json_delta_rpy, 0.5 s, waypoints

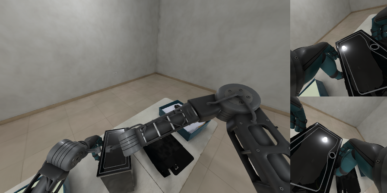R 533 -160 317, 0 0 -100, 89 -46 1, 58, tips 11 9 124, 18 82 125, 4 83 126, -12 83 121. L 596 -13 316, -4 -14 -99, -95 32 -1, 58, tips 12 -10 124, 20 -82 125, 4 -83 125, -12 -84 122. Base. Head -34 32. Camera 235 -51 825, 70 -48 -53, -56 -83 0

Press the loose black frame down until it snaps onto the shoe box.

{"right": {"position": {"x": -0.4, "y": 6.7, "z": -7.4}, "rotation": {"roll": 0.3, "pitch": 0.5, "yaw": 0.8}, "grip": 0.53, "thumb": {"thumb_x": 5.9, "thumb_y": 9.2, "thumb_z": 0.5}, "index": {"index_x": 3.8, "index_y": -3.4, "index_z": 0.3}, "middle": {"middle_x": 0.0, "middle_y": -3.0, "middle_z": 0.0}, "ring": {"ring_x": -0.1, "ring_y": -0.1, "ring_z": -0.2}}, "left": {"position": {"x": -6.6, "y": -7.7, "z": -9.1}, "rotation": {"roll": -0.1, "pitch": 0.7, "yaw": -0.9}, "grip": 0.59, "thumb": {"thumb_x": 13.0, "thumb_y": -2.5, "thumb_z": 0.0}, "index": {"index_x": 5.9, "index_y": -2.8, "index_z": 1.1}, "middle": {"middle_x": 0.0, "middle_y": -0.2, "middle_z": 0.0}, "ring": {"ring_x": 0.0, "ring_y": 0.2, "ring_z": 0.0}}, "base": {"forward": 0.1, "left": 0.0, "turn_left": 0.0}}
